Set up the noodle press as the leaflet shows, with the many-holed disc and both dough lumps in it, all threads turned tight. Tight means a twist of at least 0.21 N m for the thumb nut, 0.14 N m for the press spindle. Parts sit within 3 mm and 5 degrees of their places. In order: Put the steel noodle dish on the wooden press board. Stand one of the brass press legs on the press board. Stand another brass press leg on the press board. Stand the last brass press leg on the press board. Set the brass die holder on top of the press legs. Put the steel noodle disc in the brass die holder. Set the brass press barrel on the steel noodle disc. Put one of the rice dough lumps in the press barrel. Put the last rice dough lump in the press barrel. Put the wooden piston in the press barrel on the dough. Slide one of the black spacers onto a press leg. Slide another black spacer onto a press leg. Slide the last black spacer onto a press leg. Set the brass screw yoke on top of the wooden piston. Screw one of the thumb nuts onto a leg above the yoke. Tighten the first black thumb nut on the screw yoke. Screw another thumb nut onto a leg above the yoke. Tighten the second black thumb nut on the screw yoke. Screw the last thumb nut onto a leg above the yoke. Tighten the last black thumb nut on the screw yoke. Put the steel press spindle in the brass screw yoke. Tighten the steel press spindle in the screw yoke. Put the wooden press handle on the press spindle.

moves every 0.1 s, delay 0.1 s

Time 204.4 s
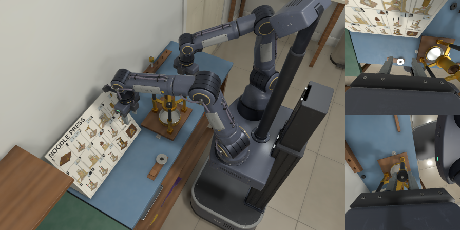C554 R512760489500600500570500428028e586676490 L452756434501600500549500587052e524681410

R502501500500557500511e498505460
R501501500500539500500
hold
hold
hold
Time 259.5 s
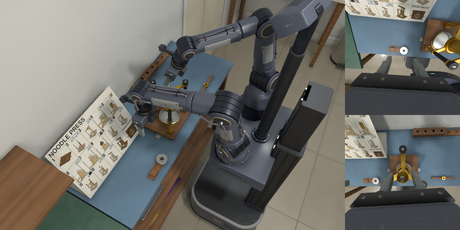C554 R492744477469594513540500592050e586676488 L470756420500600500549500587060e538678387

R502499499499456490500
R502499500500449488500
R502499500502446488500e476508512
R503498500504444488500
R503498499506444490500
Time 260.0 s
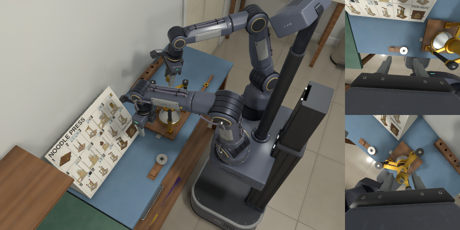C554 R493744477486599494460500592050e578678498 L470755420500600500549500587060e538678387

R502499500507444492500
R502499501507444495500
R502499501505443498500
R502499501502443500500
R502499501500444500500
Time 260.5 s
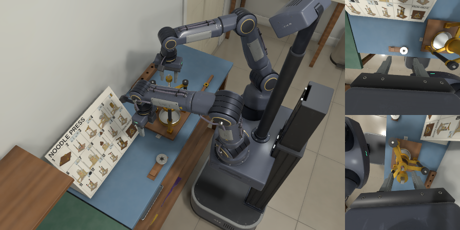C554 R493743477500600499401500516050e568683500 L470756420500600500549500587060e538678387

R502499500500442500500
R501499500500443500500
R501499500500442500500
R501500501500443500500e496504507
R502500500500443500500
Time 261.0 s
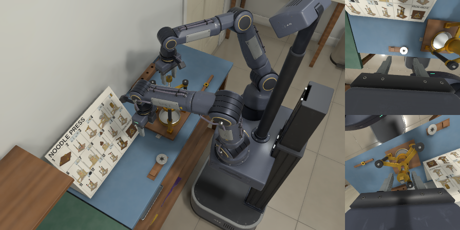C554 R493743477501600500435501424050e566685506 L470756420500600500549500587060e538678387

R502500500500445500500
R502499500500448500500
R501499501500460500500
R501499500500473500460
R501500500499486500460
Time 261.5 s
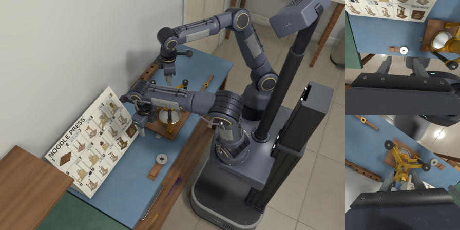C554 R493743477501600501518501402050e564687510 L470755420500600500549500587060e538678387

R502500500499495500460
hold
hold
R501499501500501500461
hold
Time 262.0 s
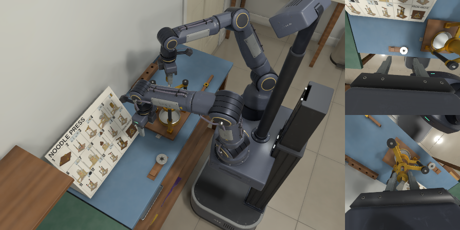C554 R493743477501600500522500403029e564687511 L470756420500600500549500587060e538678387

hold
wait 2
R501499501501524501500
R501499501501548501500
R501499501501560500500
R501499501501561500500
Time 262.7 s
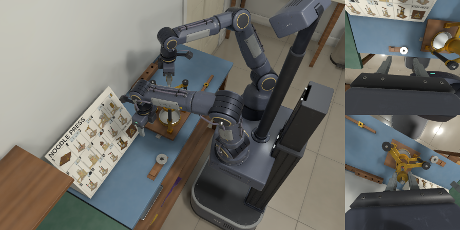C554 R493743477501600500491500400029e565687509 L470756420500600500549500587060e538678387

R501499501501561500500
R501499501501561500500
R501499501501561500500
R501499501501561500500
R501499501501560500500e505495485
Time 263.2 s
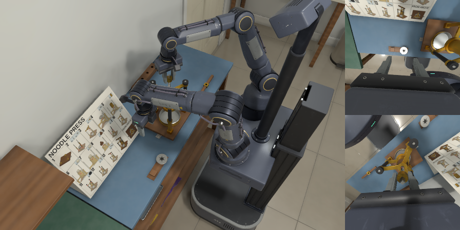C554 R493743477500600499404500472029e567684503 L470755420500600500549500587060e538678387

R501499501501560500500
R501499501500560500500
R502499501500561500500
R502499501500562499500
R502499501500562499500
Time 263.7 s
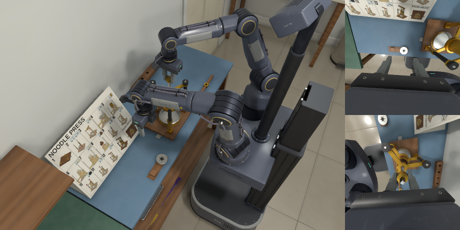C554 R493744477500600499422500562029e569682498 L470756420500600500549500587060e538677387

R502499501500561500500
R502499501500560500500
R502499501500560500500e502500483
R502499501500562500500
R502499501500560500500
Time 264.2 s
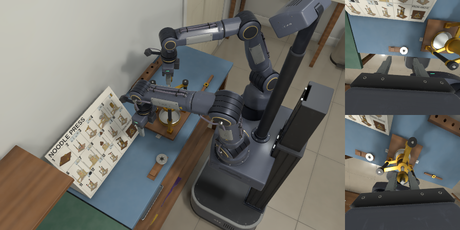C554 R493744477499600500519500598029e571681491 L470756420500600500549500587060e538678387

R502499501500561500500
R502499501500561500500
R501499501500560500500
R501499501500561500500
R501499501500561500500e500503480
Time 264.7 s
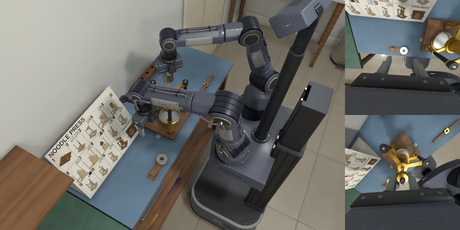C554 R493744477500600500595500530029e572682483 L470755420500600500549500587060e538678387

R501499501500560500500
R501499501500561500500
R501499501500562500500
R501499501501561500500
R501499501501560500500
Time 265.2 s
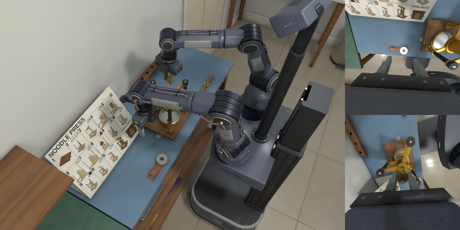C554 R493744477500600500571500430029e571684473 L470756420500600500549500587060e538677387

R501499501500556500511
R501498501500537500500
hold
hold
hold
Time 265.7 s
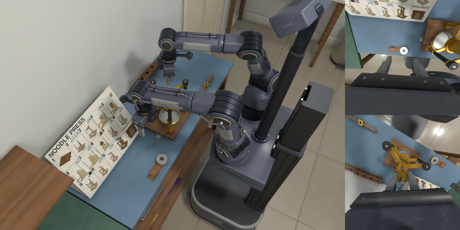C554 R493744477500600500503500400036e571686467 L470756420500600500549500587060e538677387

R502500500
hold
hold
hold
R501500501500476500500
R501500501500452500500
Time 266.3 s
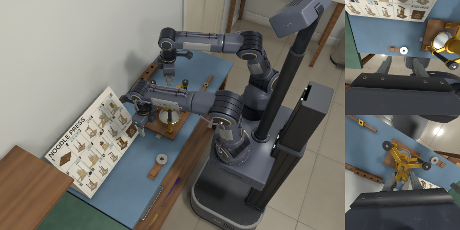C554 R493744477501600500506500400040e571686468 L470756420500600500549500587060e538677387

R501499501500440500500e502495515
R502499500500440500500
R502499500500440500500
R502499500500439500500
R501499500499440500500
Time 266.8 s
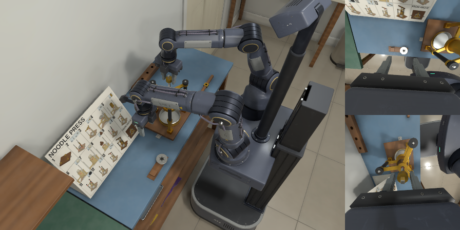C554 R493744477500600501589500455040e571683475 L470756420500600500549500587060e538678387

R501499500499439500500
R501499501500439500500
R502500501500439500500
R502500500500439500500
R502499500500440500500e499500512
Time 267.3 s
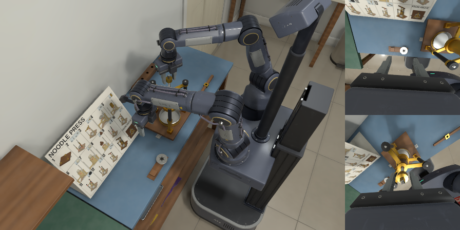C554 R493744477500600500581500558040e571682485 L470756420500600500549500587060e538678387

R501499500500440500500
R501499500499439500500
R502499501499440500500
R502499501500440500500
R502500500500439500500
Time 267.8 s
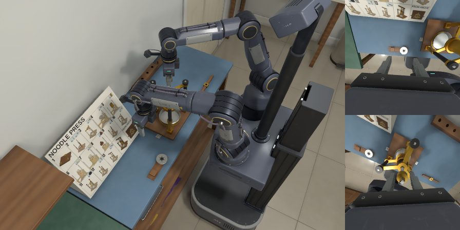C554 R493744477500600499488501599040e570682492 L470756420500600500549500587060e538678387

R501500500500439500500
R502499500500439500500
R502499500500439500500
R502499500500439500500e496502509
R501499501500438500500
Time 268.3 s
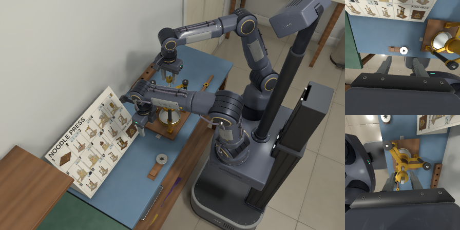C554 R493744477500600500407501537040e568683499 L470756420500600500549500587060e538678387

R501499500500438500500
R501500501500440500500
R501500501500440500500
R502499501499439500500
R502499500499438500500
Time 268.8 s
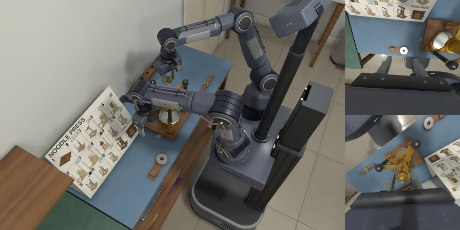C554 R493744477501600500424501435040e566685505 L470756420500600500549500587060e538678387

R502499500500439500500
R501500500500440500500
R501500500500443500460
R501500501500463500500
R502499500500486500500
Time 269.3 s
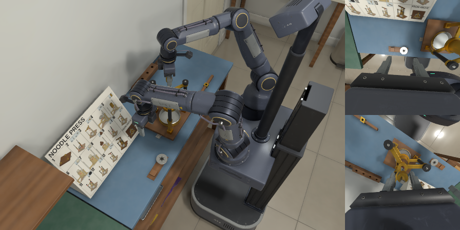C554 R493744477501600501517501401040e564687511 L470756420500600500549500587060e538678387

hold
hold
R501499501
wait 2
R501499501500524501500e504496493
R501499501500548501500
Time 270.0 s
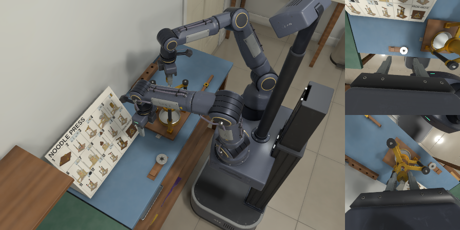C554 R493744477501600501522500402029e563688511 L470755420500600500549500587060e538678387

R501499501500561501500
R501499501500560501500
R501499501500560501500
R501499501500560501500
R501499501501561501500
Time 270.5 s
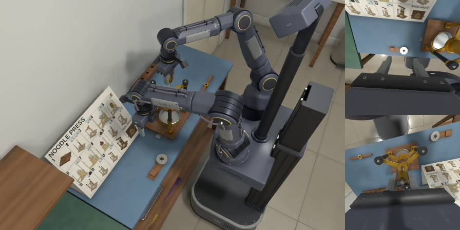C554 R493744477501600500432500426029e566685506 L470756420500600500549500587060e538678387

R501499501501561500500
R501499501501562500500
R501499501501561500500
R501499501501561500500
R501499501501561500500e505497484
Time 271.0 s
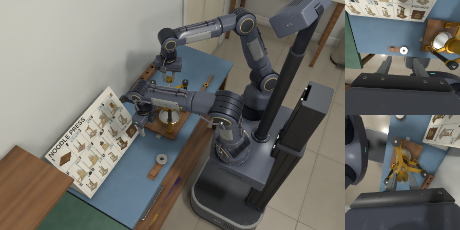C554 R493744477500600499403501524029e568683501 L470756420500600500549500587060e538678387

R501499501501561500500
R501499501501561500500
R502499501500561500500
R502499501500560500500
R501499501500561500500
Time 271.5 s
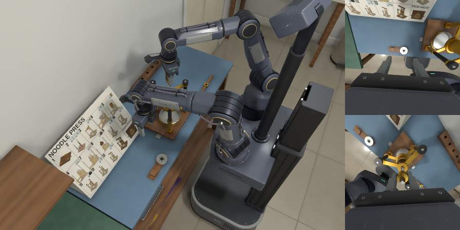C554 R493745477499600499475501597029e570682494 L470756420500600500549500587060e538678387

R501499501500562500500
R501499501500561500500
R501499501500560500500e501501481
R501499501500561500500
R501499501500561500500
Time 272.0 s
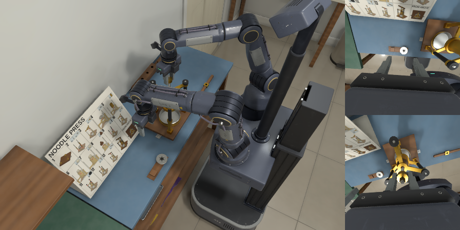C554 R493745477499600500574501568029e571682486 L470755420500600500549500587060e538678387

R502499501500561500500
R502499501500560500500
R501499501500562500500
R501499501500561500500
R501499501500561500500
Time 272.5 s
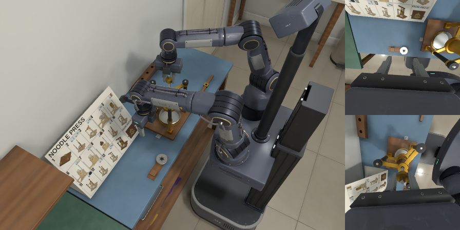C554 R493745477500600500594500466029e572683477 L470756420500600500549500587060e538678387

R501499501500561500500
R501499501500561500500e497508478
R501499501500557500511
R501499501500537500500
hold
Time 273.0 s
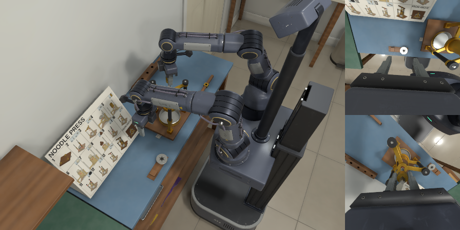C554 R493745477500600500517500401029e571686468 L470755420500600500549500587060e538678387

hold
hold
hold
hold
R502500500500476500500
R502500500500452500500
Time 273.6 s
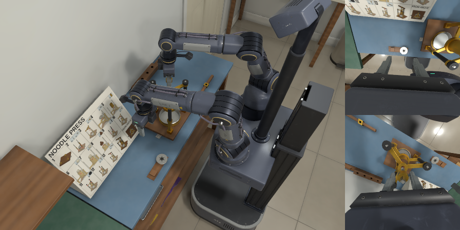C554 R493745477500600500504500400040e571686467 L470756420500600500549500587060e538678387

R502499501500440500500
R502499501500440500500
R501499500500439500500
R501499500500439500500
R501499501500440500500
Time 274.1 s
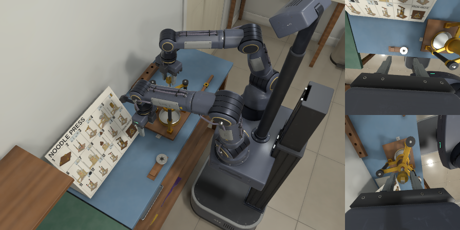C554 R493745477500600501584500446040e571683475 L470756420500600500549500587060e538678387

R502499501500440500500
R502499500500440500500
R501499500500439500500e499498514
R501499500499438500500
R501500500499439500500
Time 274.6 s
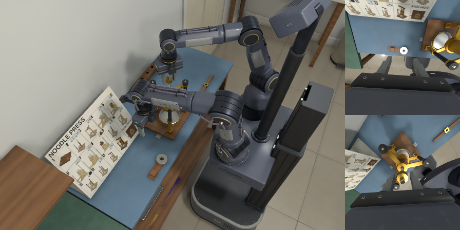C554 R493745477500600501587500548040e571682484 L470755420500600500549500587060e538678387

R502500501500440500500
R502499501500440500500
R502499500500440500500
R501499500500439500500
R502499500500441500500e497502510
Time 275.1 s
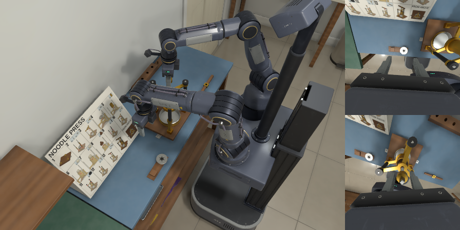C554 R493745477500600500497500600040e570682493 L470756420500600500549500587060e538677387

R502499501500439500500
R502499500500440500500
R501499501500438500500
R501500500500439500500
R501500500500440500500
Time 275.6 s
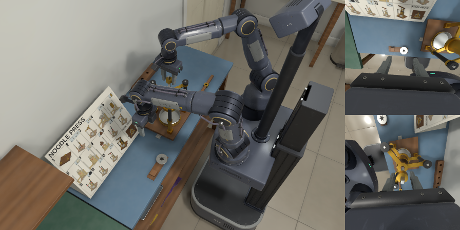C554 R493745477500600500411500545040e568683499 L470756420500600500549500587060e538678387

R502500500500438500500
R502499501499438500500
R502499501499439500500
R501499500500439500500
R501500500500439500500e496504507
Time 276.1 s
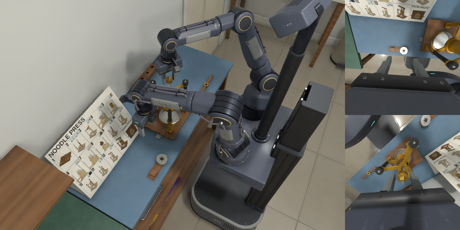C554 R493745477501600499417500444040e566685505 L470756420500600500549500587060e538678387

R501500500500440500500
R502499500500439500500
R502499501500443500460
R501500501500463500500
hold
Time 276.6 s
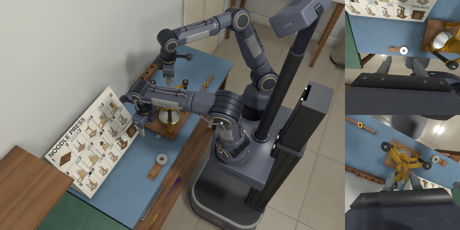C554 R493745477501600501509501400040e564687510 L470756420500600500549500587060e538678387

hold
hold
R502499501500500500500
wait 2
R501499501500524500500
R502499501500548501500
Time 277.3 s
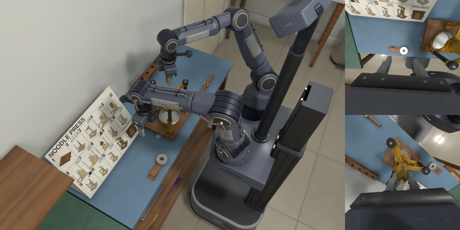C554 R493745477501600501520501402029e564688511 L470756420500600500549500587060e538678387

R502499501500560501500
R501499501500560500500
R501499500500562500500
R501499500500561500500
R501499501500561500500
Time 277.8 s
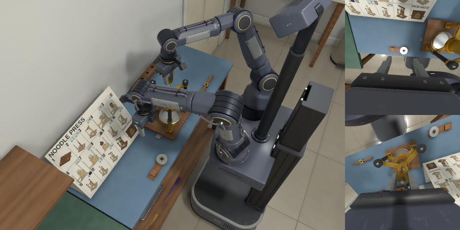C554 R493745477501600500425501434029e566685506 L470755420500600500549500587060e538678387

R502499501500560501500
R501499501501560500500
R501499501501561500500e504496485
R501499501501561500500
R501499501500562500500
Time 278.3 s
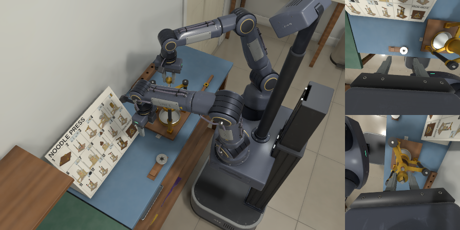C554 R493745477500600499406501535029e568683500 L470755420500600500549500587060e538678387

R501499501500561500500
R501499501501560500500
R501499501501561500500
R501499501500560500500
R501499501500560500500e503499483
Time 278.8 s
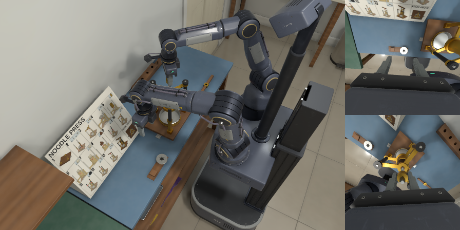C554 R493746477500600499487501599029e570682494 L470756420500600500549500587060e538677387

R501499501501560500500
R501499501501560500500
R501499501500560500500
R501499501500562500500
R501499501501561500500
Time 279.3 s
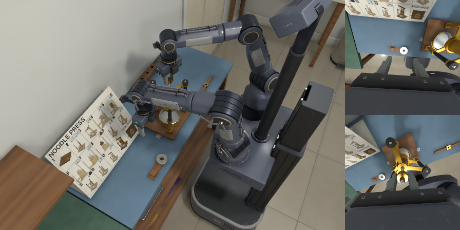C554 R493746477500600500581501559029e571682486 L470756420500600500549500587060e538677387

R501499501501561500500
R501499501501561500500
R502499501500560500500e500505480
R502499501500560500500
R502499501501561500500
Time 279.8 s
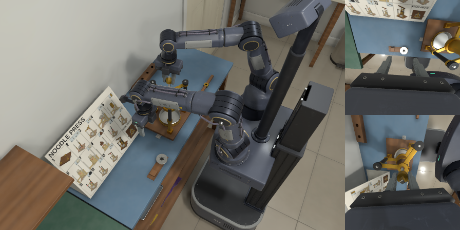C554 R493746477500600500590500456029e572683477 L470756420500600500549500587060e538678387

R502499501501560500500
R502499501500561500500
R502499501500557500500
R501499501500538500500
hold
